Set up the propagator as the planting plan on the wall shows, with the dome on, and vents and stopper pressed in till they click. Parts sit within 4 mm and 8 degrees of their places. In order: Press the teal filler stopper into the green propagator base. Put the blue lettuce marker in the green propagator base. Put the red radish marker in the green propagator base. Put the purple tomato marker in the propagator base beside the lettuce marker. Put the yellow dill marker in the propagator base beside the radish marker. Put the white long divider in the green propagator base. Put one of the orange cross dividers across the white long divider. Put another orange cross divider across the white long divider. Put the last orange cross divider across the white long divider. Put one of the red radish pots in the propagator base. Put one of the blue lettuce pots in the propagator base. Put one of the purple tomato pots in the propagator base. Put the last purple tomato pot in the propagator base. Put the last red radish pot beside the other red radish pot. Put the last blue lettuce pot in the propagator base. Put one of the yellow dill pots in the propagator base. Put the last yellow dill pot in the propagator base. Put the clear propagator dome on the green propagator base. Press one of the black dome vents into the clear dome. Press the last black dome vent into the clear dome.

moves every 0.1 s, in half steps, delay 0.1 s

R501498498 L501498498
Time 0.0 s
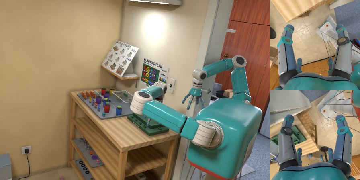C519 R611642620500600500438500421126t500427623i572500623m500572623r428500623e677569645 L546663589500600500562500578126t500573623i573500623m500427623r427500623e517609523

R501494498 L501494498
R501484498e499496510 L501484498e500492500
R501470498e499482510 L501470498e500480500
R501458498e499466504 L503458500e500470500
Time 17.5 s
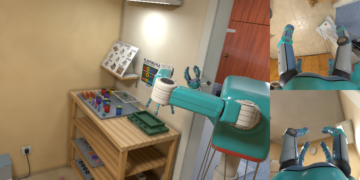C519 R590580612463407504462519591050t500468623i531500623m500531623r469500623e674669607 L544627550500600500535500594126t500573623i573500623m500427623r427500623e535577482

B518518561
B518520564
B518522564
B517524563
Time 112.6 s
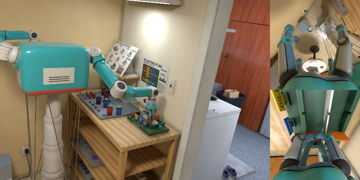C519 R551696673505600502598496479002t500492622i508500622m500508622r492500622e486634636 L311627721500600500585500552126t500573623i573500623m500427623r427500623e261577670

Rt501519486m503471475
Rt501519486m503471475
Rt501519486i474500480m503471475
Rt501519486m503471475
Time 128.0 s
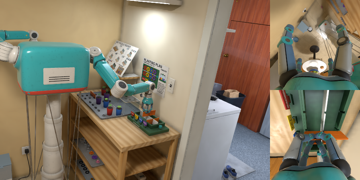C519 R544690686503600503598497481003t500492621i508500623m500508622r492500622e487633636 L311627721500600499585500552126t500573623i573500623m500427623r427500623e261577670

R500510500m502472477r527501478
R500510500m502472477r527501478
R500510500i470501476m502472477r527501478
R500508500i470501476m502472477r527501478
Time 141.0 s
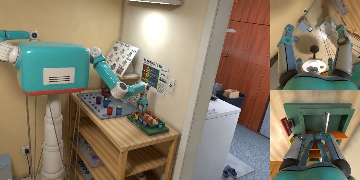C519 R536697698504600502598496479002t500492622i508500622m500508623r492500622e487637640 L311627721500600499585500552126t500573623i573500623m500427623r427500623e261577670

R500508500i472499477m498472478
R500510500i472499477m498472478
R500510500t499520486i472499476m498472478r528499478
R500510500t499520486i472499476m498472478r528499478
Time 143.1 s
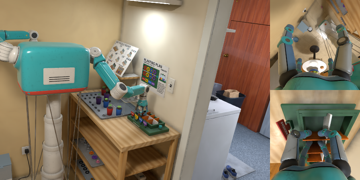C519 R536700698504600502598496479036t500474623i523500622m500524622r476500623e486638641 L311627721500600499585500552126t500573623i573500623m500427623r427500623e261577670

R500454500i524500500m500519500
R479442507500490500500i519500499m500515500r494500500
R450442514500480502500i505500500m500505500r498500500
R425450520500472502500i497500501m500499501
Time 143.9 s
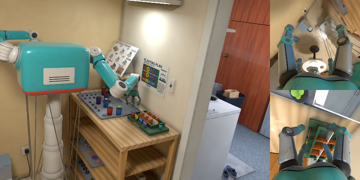C519 R513682704503600502599497511071t500458624i543500623m500543623r458500623e486633634 L311627721500600499585500552126t500573623i573500623m500427623r427500623e261577670

R405476514499462502500i499500500
R402488511499462502500
R402496511499462502500
R403506517499462502500
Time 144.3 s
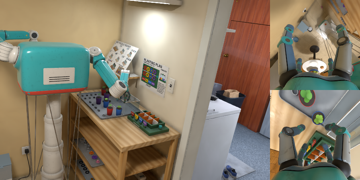C519 R492679706501600501592499539071t500458624i543500623m500542623r458500623e485632633 L311627721500600499585500552126t500573623i573500623m500427623r427500623e261577670

R409514522499464502500
R427526521499474502500
R451534518500486502500
R476524510500494502500
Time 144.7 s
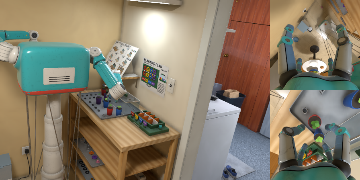C519 R474683711500600500581500559071t500458624i543500623m500542623r458500623e484637638 L311627721500600499585500552126t500573623i573500623m500427623r427500623e261577670

hold
hold
R501498498500500500500
R500500498t500504500i497500500m500497500r503500500
R498516499t500505500i495500500m500495500r505500500
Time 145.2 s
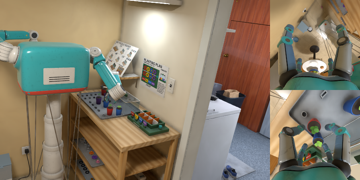C519 R473685711500600500580500560071t500458624i543500623m500542623r458500623e484639639 L311627721500600499585500552126t500573623i573500623m500427623r427500623e261577670

R495538497t500505500i495500500r505500500
R493552497t500506500i495500500m500495500r505500500
R495556497t500506500i495500500m500495500r505500500
R498550499t500506500i495500500m500495500r505500500
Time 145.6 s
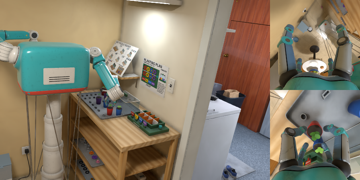C519 R471695711499600500580500560059t500465624i537500623m500537623r463500623e481641638 L311627721500600499585500552126t500573623i573500623m500427623r427500623e261577670

R500540500t500506500i495500500m500495500r505500500
R500522500t500506500i494500500m500495500r505500500
R500506498t500501500i494500500m500495500r505500500
Ri494500500m500501500r505500500
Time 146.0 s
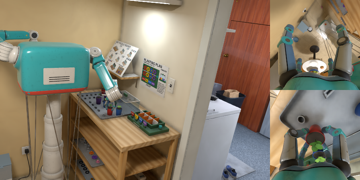C519 R471702711500600500580500560048t500471624i532500623m500532623r468500623e478643638 L311627721500600499585500552126t500573623i573500623m500427623r427500623e261577670

Rt500504499i497500499m500497499r503500499
R500496500t500509497i492500497m500492497r508500497
R502474500500498498500t500512496i487500495m500486496r513500495
R506444499500496498500i486500495m500485495r514500495
R516418498500488500500m500485496
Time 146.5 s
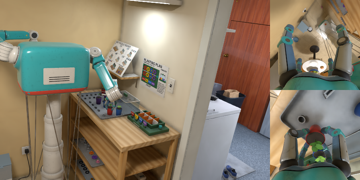C519 R471700711500600500580500560046t500472623i530500623m500532623r470500623e479642638 L311627721500600499585500552126t500573623i573500623m500427623r427500623e261577670

R531404499500478500500
R545404498498474500500
R559412496498474500500
R577432494500474500500
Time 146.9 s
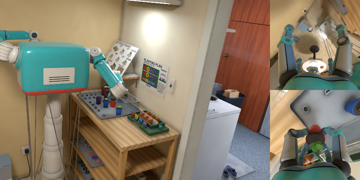C519 R477681710500600500571500571046t500472623i530500623m500531623r470500623e488633638 L311627721500600499585500552126t500573623i573500623m500427623r427500623e261577670

R591452493500474500500
R601474494500474500500e515466492
R608494497500472500500e504494501
R609508501500472500500e503508514
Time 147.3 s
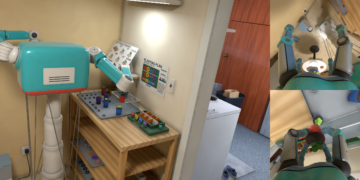C519 R493670710500600500558500582046t500472623i530500623m500531623r470500623e495622636 L311627721500600499585500552126t500573623i573500623m500427623r427500623e261577670

R608512503500474498500e507512523
R606514504498474499500e517502529
R606516506498474500500e520502534
R604516506500472500500e518508541
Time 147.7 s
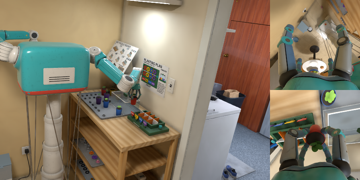C519 R520673710500600500538500593046t500472623i530500623m500531623r470500623e497623641 L311627721500600500585500552126t500573623i573500623m500427623r427500623e261577670

R600518505500474500500e518504543
R581524503500482498500
R556528503
R529520501500498498500
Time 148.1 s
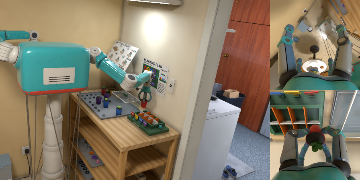C519 R541677712499600500521500598046t500472623i530500623m500531623r470500623e501623650 L311627721500600500585500552126t500573623i573500623m500427623r427500623e261577670

hold
hold
hold
R497518495502500500500
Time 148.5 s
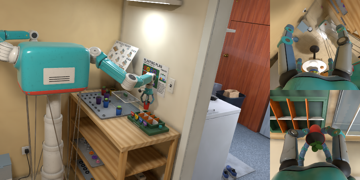C519 R544680712500600500520500598046t500472623i530500623m500531623r470500623e502624652 L311627721500600499585500552126t500573623i573500623m500427623r427500623e261577670

R494540493504500499500
R495552497
R498554500
R500548500
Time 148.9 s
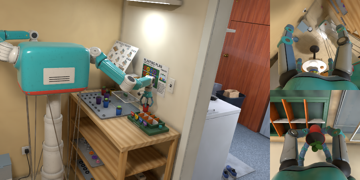C519 R544687711500600501520498598046t500472623i530500623m500531623r470500623e500627652 L311627721500600500585500552126t500573623i573500623m500427623r427500623e261577670

R500536500
R500518500
hold
hold
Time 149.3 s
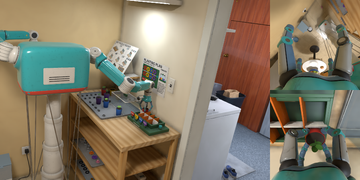C519 R544695712500600501521498598046t500472623i530500623m500531623r470500623e499631654 L311627721500600499585500552126t500573623i573500623m500427623r427500623e261577670

hold
R500504500t500505498i493500498m500493498r507500498
Rt500501500i499500500m500500501r501500500
Rt500499500i501500500m500502500r499500500
Rt500497500i503500500m500503500r497500500
R500502500t500496500i504500500m500503500r496500500
R500492500t500491500i508500500m500507500r492500500
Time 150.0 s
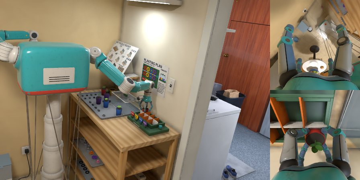C519 R544696712500600501521498598050t500470623i531500623m500534623r468500623e499631654 L311627721500600499585500552126t500573623i573500623m500427623r427500623e261577670

R500468500t500489500i510500500m500509500r491500500
R499442502500498500500m500506500
R494422518500492500500
R481414533500486500500m500501500
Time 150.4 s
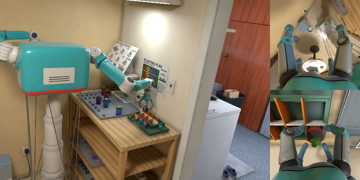C519 R543690712500600502520498598068t500460623i540500623m500541623r460500623e500628652 L311627721500600499585500552126t500573623i573500623m500427623r427500623e261577670

R454432548500482500500
R426458552500480500500
R408482546500480502500
R400496538499480502500
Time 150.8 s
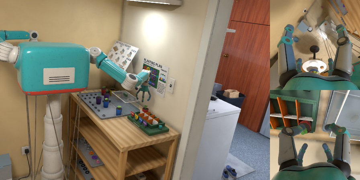C519 R534676721501600502507498600070t500458623i542500623m500542623r458500623e503624654 L311627721500600499585500552126t500573623i573500623m500427623r427500623e261577670

R397502533498482500500
R396504531500482500500
R396504531500480502500
R397502533500480502500
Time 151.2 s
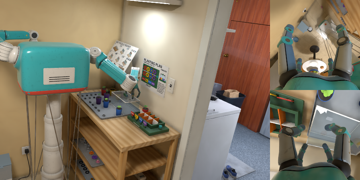C519 R511676729501600501493499600070t500458623i542500623m500542623r458500623e501627656 L311627721500600499585500552126t500573623i573500623m500427623r427500623e261577670

R397502535500480502500e493528539
R398500537500482502500e495526550
R398502538500482500500e510504561
R399506540498480500500e513498573
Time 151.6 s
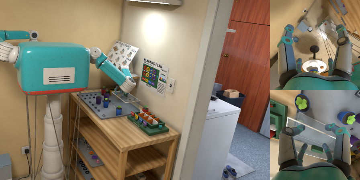C519 R489677736500600501478499598070t500458623i542500623m500542623r458500623e500633664 L311627721500600500585500552126t500573623i573500623m500427623r427500623e261577670

R403514541499480502500e511494582
R409522542500482502500e498504581
R430532533500488502500
R454534521
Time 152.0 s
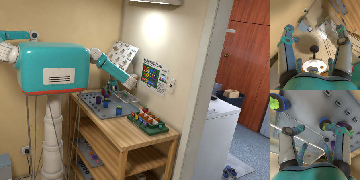C519 R467680745501600500464500593070t500458623i542500623m500542623r458500623e502632681 L311627721500600500585500552126t500573623i573500623m500427623r427500623e261577670

R478522509
hold
hold
hold
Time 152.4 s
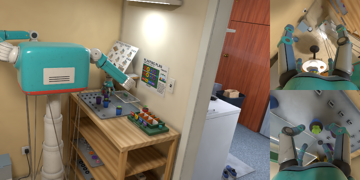C519 R461686748500600500463500593070t500458623i542500623m500542623r458500623e499636686 L311627721500600499585500552126t500573623i573500623m500427623r427500623e261577670

R497518497t500504500i496500500m500496500r504500500
R493538496t500505500i495500500m500495500r505500500
R491550496t500505500m500495500
R495552497t500505500i495500500m500495500r505500500
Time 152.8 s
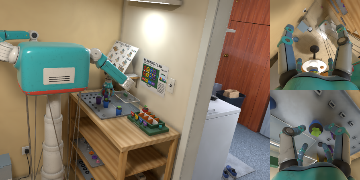C519 R461689748500600500463500593067t500460623i541500623m500540623r460500623e498637685 L311627721500600499585500552126t500573623i573500623m500427623r427500623e261577670

R498548499t500505500i495500500m500495500r505500500
R500536498t500505500i495500500m500495500r505500500
R500520498t500505500i495500500m500495500r505500500
Rt500505500i495500500m500495500r505500500
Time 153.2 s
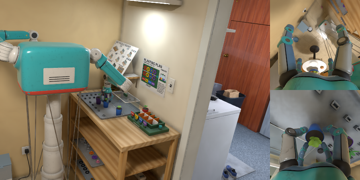C519 R460701748500600500463500593054t500467623i534500623m500534623r466500623e496641684 L311627721500600499585500552126t500573623i573500623m500427623r427500623e261577670

Rt500505500i495500500m500495500r505500500
Rt500500499i495500500m500500499r499500500
R502494500t500504499i496500499m500495499r504500499
R505470497t500508497i492500497m500490497r510500497
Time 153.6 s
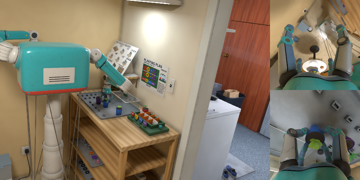C519 R460701748500600500463500593050t500469623i531500623m500532623r468500623e495641684 L311627721500600499585500552126t500573623i573500623m500427623r427500623e261577670

R512442489t500511496i487500495m500485495r516500495
R526424471500506500500t500510497
R543418455500514500500i488500496r514500496
R557422445500516500500
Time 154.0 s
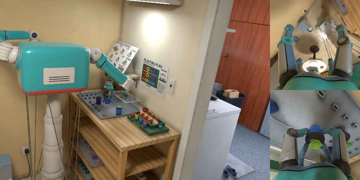C519 R463689744500600500466500594047t500470623i530500623m500531623r469500623e499636681 L311627721500600499585500552126t500573623i573500623m500427623r427500623e261577670

R566430439500516500500e522454421
R572438438500516498500e513456415
R575444437500516498500
R580454438500516500500
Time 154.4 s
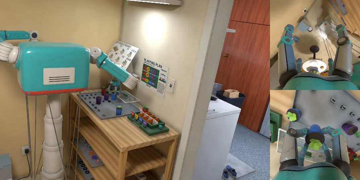C519 R478674731500600500477500597047t500470623i530500623m500530623r469500623e504626665 L311627721500600499585500552126t500573623i573500623m500427623r427500623e261577670

R584464439500516500500e488464416
R591472441498516499500e474492426
R593482443498516499500e469504439
R596492446500514500500e467514448
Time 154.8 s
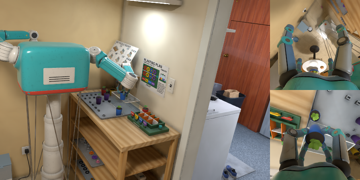C519 R497667718500600500489500599047t500470623i530500623m500530623r469500623e502619646 L311627721500600499585500552126t500573623i573500623m500427623r427500623e261577670

R597502448500514500500e472512461
R597508450500516498500e478514476
R598514452500516498500e483516488
R598518452498516500500e493508496
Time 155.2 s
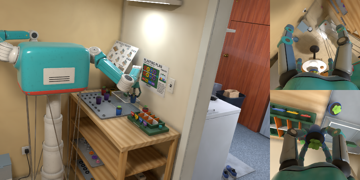C519 R518669707500600500501500600047t500470623i530500623m500530623r469500623e496622637 L311627721500600499585500552126t500573623i573500623m500427623r427500623e261577670

R598518454498516499500e500500502
R599516456500516498500e501512514
R599516456500516498500e507512521
R598518454500514498500e516498523
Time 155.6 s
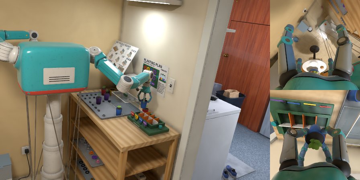C519 R540673697499600500513500599047t500470623i530500623m500530623r469500623e495624638 L311627721500600500585500552126t500573623i573500623m500427623r427500623e261577670

R595520457500512498500m499487496
R574526466500508498500
R548530478
R524520490m499487496
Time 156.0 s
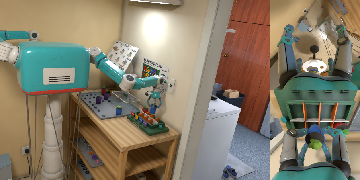C519 R558679689500600500521500598047t500470623i530500623m500530623r469500623e499623644 L312627721500600500585500552126t500573623i573500623m500427623r427500623e261577670

Rm499487496
R500498500500500500500m499487496
Rm499487496
Rm499487496
R500500498m499487496
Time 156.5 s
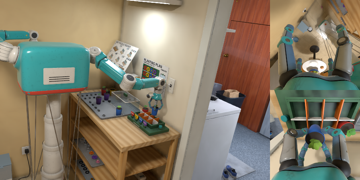C519 R560681688500600500520500598047t500470623i530500623m500530623r469500623e500623646 L311627721500600499585500552126t500573623i573500623m500427623r427500623e261577670

R499516496501500498500m498487496
R497536497m498487496
R498548499501500498500m498487496
R500552500m498487496r514500495
